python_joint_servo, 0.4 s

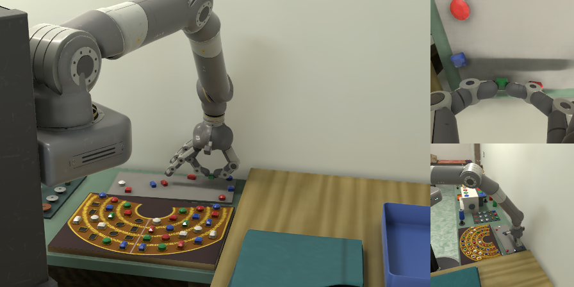R joints -12 78 17 65 -30 37 -103, 699 279 36, 9 13 -99, -57 82 5, 11, tips 0 -19 158, 30 118 162, 0 15 160, -30 120 161. Torso joints 899. Base. Camera -590 -1088 892, 64 67 -37, 73 -68 2
arm.servo_j([-0.212, 1.368, 0.292, 1.127, -0.524, 0.653, -1.798])
arm.gripper.move(0.011)
arm.move_thumb(0.000, -0.019, 0.158)
arm.move_index(0.030, 0.118, 0.162)
arm.move_middle(0.000, 0.015, 0.160)
arm.move_ring(-0.030, 0.120, 0.161)
torso.move(0.899)
base.move(0.000, 0.000, 0.000)

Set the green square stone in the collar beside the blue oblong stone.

arm.servo_j([-0.117, 1.213, 0.345, 1.514, -0.614, 0.471, -1.951])
arm.gripper.move(0.008)
arm.move_thumb(0.000, -0.018, 0.157)
arm.move_middle(0.000, 0.013, 0.159)
arm.move_ring(-0.030, 0.118, 0.162)
